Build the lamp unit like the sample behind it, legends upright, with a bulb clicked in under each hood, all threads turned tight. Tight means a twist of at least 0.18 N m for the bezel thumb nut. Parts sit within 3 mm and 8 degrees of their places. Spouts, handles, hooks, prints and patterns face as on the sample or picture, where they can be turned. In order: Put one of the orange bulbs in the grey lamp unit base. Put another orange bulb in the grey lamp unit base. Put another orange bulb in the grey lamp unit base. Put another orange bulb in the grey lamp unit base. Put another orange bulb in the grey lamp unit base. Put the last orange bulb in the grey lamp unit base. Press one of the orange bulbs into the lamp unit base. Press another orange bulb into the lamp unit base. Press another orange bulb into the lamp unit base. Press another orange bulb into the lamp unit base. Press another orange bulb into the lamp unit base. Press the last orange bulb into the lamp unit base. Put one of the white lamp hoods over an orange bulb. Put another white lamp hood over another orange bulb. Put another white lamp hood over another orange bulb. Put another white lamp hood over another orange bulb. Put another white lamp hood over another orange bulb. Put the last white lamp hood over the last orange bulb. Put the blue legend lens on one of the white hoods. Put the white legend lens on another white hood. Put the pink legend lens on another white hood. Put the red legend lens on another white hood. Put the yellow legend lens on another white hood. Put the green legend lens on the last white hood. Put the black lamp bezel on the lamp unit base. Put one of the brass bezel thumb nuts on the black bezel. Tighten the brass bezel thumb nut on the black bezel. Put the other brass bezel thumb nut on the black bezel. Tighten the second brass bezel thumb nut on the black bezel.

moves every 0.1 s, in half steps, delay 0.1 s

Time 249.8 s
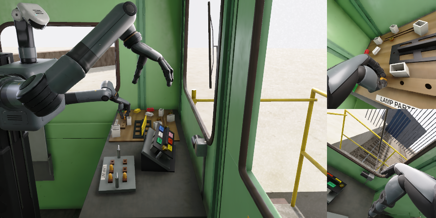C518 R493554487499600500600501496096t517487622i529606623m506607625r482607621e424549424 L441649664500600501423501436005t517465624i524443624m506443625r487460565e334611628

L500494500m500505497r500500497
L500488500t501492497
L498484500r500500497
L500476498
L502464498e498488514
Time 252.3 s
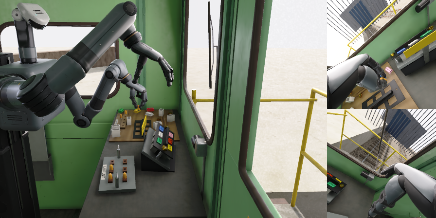C518 R493554487499600500600501496096t517487622i529606623m506607625r482607621e424549424 L470609594501600501400501500004t517465624i524444624m506444625r486457556e394632608

L510468399498530500500t501488496i500504499m500507497e560468523
L505476396498530500500e556470511
L501482392498530500500e553478487
L497490391498530500500m500508496
L492496390498532500500
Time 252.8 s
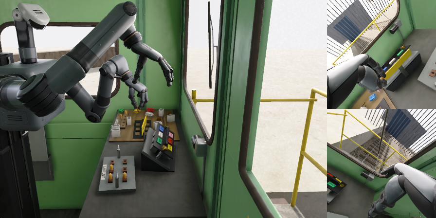C518 R493554487499600500600501496096t517487622i529606623m506607625r482607621e424550425 L472601566500600501404500527004t518464623i524444625m506444625r486457556e411625610

L488502390498530500500
L486508391498530500500
L484524399498530500500
L481542406498530500500
L481562418498530500500
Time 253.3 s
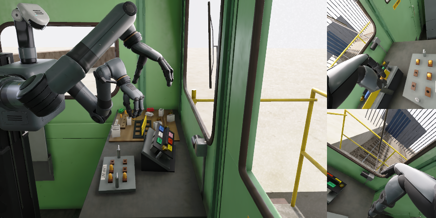C518 R493554487499600500600501496096t517487622i529606623m506607625r482607621e424549425 L469603537500600501415500553004t518464623i524444625m506444625r486457556e419623600

L483578430498530500500
L482588440498530500500
L483594444498528500500
L484592450498522500500
L485588456498514500500
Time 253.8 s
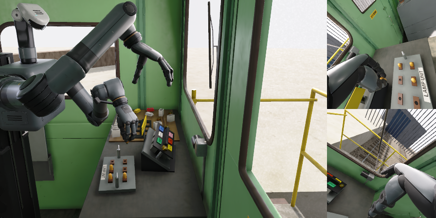C518 R493554487499600500600501496096t517487622i529606623m506607625r482607621e424549425 L464626517500600501435499576004t518464623i524444625m506444625r486457556e412628600

L489572469498508498500t500490497
L493556481
L497538492t500491497m500507496
L500522498t500493498i500503499m500506497
L500512500
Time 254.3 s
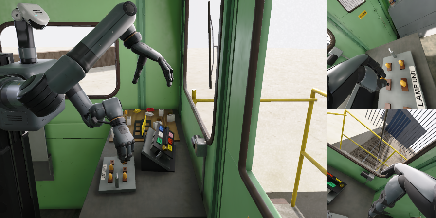C518 R493554487499600500600501496096t517487622i529606623m506607625r482607621e424550425 L462641511501600500439500579004t517464624i524444624m506444625r486457556e407630601

L500508500i500502499
L500506500
hold
hold
hold
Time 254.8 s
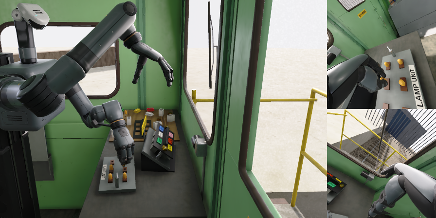C518 R493554487499600500600501496096t517487622i529606623m506607625r482607621e424550425 L462643511501600500439500579004t517465624i524444624m506444624r486457556e406630601

L500500502
L503502504498500498500
L503504504497500496500
L503504504497500496500
L503506504497500496500
L500508502
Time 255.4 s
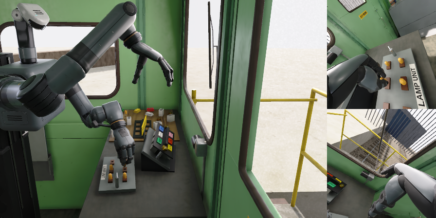C518 R493554487499600500600501496096t517487622i529606623m506607625r482607621e424550425 L462644511503600498439503579004t517465624i524444624m506444624r486457556e405630603

L498510500
L500510500
L500510500
L500510500
L500510502
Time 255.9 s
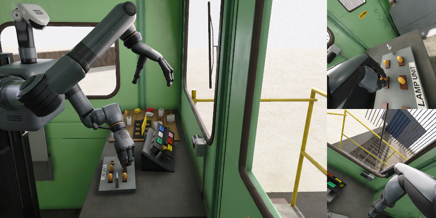C518 R493554487499600500600501496096t517487622i529606623m506607625r482607621e424550425 L462647511503600498439504579004t517465624i524444624m506444624r486457556e403631604

L500510502
L500508500
hold
Lt500491497i500503499m500506497
Lt500490497m500507497
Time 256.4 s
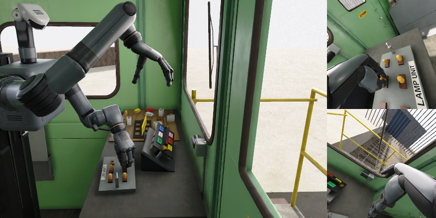C518 R493553487499600500600501496096t517487622i529606623m506607625r482607621e424549425 L462648512504600498439504579004t517465624i524444624m506444624r486457556e403631604

Lt500489496i500504498m500508496
Lt500493498i500502499m500505498
Lt500499500i500501500m500501500
Lt500501500i500499500m500499500
Lt500502500i500498500m500498500
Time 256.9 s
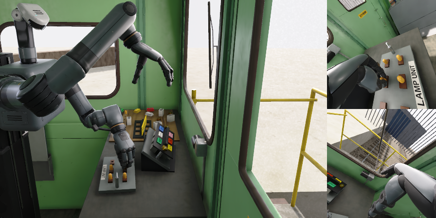C518 R493554487499600500600501496096t517487622i529606623m506607625r482607621e424550425 L462648512504600498439504579005t517465624i524444624m506443625r486457556e403631604

Lt500502500i500497500m500498500
Lt500503500i500497500m500497500
Lt500507500i501492501m500491500r500501503
Lt500506500m500492500r500501505
Lt500504500r500501505
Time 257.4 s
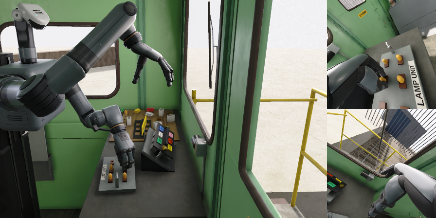C518 R493554487499600500600501496096t517487622i529606623m506607625r482607621e424550425 L462649512503600498439504579017t517471624i525438625m506437625r486457557e403631604

Lr500501505
Li500499500r500501505
Lr500501504
L500492500r500501503
L500476502r500501502
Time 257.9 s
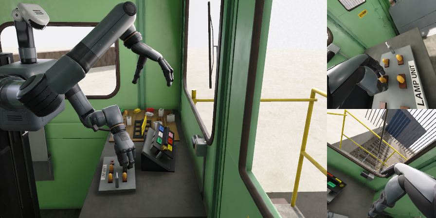C518 R493554487499600500600501496096t517487622i529606623m506607625r482607621e424550425 L462648512503600498439504579023t517473624i525434625m506433625r487459565e403631604

L503452506
L504430514500498500500
L505416521500496500500
L509404529500492500500
L512400535500488502500
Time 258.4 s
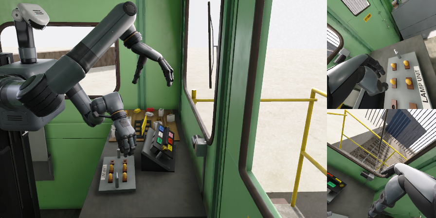C518 R493554487499600500600501496096t517487622i529606623m506607625r482607621e424550425 L463632515504600498437504577023t517473624i525434625m506433625r487460567e407629603

L512398539502486502500
L513402544502484500500
L515410552502482500500
L517426568500482502500
L518454586500482502500
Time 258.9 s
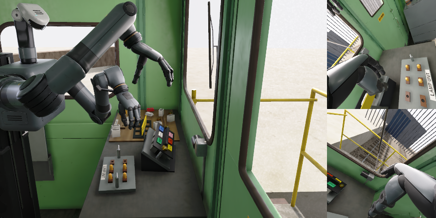C518 R493554487499600500600501496096t517487622i529606623m506607625r482607621e424550425 L468605529503600498425503566023t517473624i525434625m506433625r487460567e419623600

L520478600502482500500e482504529
L519492606502482500500
L516496609500482502500
L511500608500482502500
L507504606502482500500e459498559
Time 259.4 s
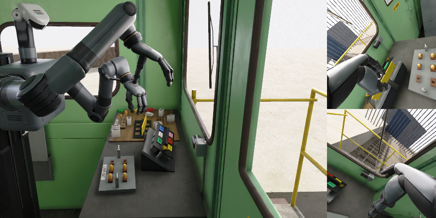C518 R493554487499600500600501496096t517487622i529606623m506607625r482607621e424549424 L472602555502600499416503554023t517473624i525434625m506433625r487460567e414624607

L505512607502480500500e450496567
L501520607500480502500
L496526604500482502500
L492530603502482500500
L488534601502482500500
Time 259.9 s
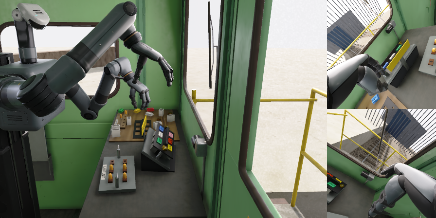C518 R493554487499600500600501496096t517487622i529606623m506607625r482607621e424550425 L472607586502600500407502537023t517473624i525434625m506433625r487460567e396626621

L484534602500482500500
L482534600500482502500
L478536601500482502500
L475534599502482500500
L471534598502482500500e442508491
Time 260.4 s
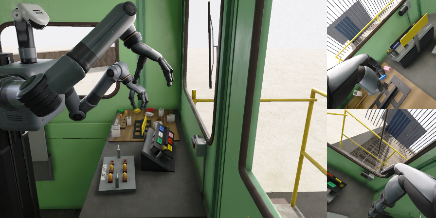C518 R493554487499600500600501496096t517487622i529606623m506607625r482607621e424550425 L467616613502600500402502522023t517473624i525434625m506433625r487460567e377628623

L467534595500482502500e447506488
L465536595500482502500e449502488
L460536593500482502500e452500490
L456534594500482500500
L454534591502482500500
